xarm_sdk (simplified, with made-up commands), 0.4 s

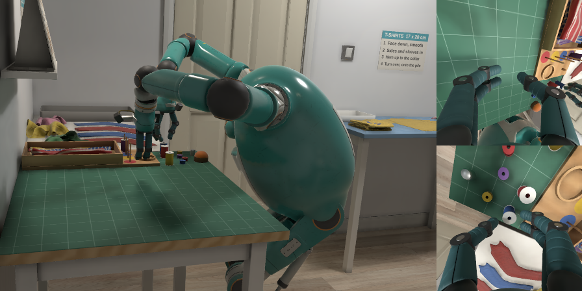R 397 -97 68, 0 0 -100, 65 76 0, 37, tips 0 -27 146, 12 26 147, -12 26 147. L 427 237 91, 14 -38 -92, 30 -86 40, 26, tips 0 22 145, 12 -21 146, -12 -21 146. Base. Camera 207 1540 412, 0 -98 -22, -100 -1 6
right.set_servo_cartesian([397.1, -96.8, 67.6, 179.8, 0.1, 139.8])
right.set_gripper_position(247)
right.move_thumb(0.0, -27.4, 145.9)
right.move_index(11.5, 26.2, 147.1)
right.move_middle(-11.5, 26.5, 147.0)
left.set_servo_cartesian([426.6, 236.7, 90.9, 156.2, -0.2, 19.2])
left.set_gripper_position(177)
left.move_thumb(0.0, 22.3, 145.4)
left.move_index(11.5, -21.3, 146.5)
left.move_middle(-11.5, -21.0, 146.4)
base.move(0.0, 0.0, 0.0)

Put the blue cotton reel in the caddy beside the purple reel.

right.set_servo_cartesian([397.3, -96.8, 47.8, 179.9, 0.0, 139.8])
right.set_gripper_position(251)
right.move_thumb(0.0, -28.0, 145.8)
right.move_index(11.5, 26.0, 147.1)
right.move_middle(-11.5, 26.6, 146.9)
left.set_servo_cartesian([427.0, 236.8, 90.2, 156.3, -0.1, 19.2])
left.set_gripper_position(179)
left.move_thumb(0.0, 22.4, 145.4)
left.move_index(11.5, -21.4, 146.4)
left.move_middle(-11.5, -20.2, 146.3)
base.move(-0.1, 0.1, 0.0)
